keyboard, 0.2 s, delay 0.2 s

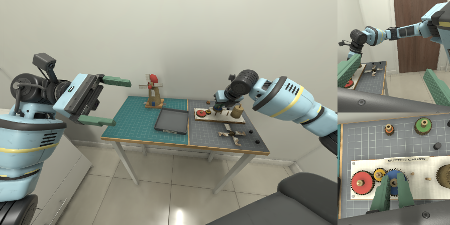R 272 375 484, -3 88 47, 100 0 7, 13. L -126 165 233, 99 7 -11, -13 31 -94, 110. Head -17 41. Camera 462, 0 66 75, 100 0 0

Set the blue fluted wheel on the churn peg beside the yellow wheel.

R> f4 s1 x4
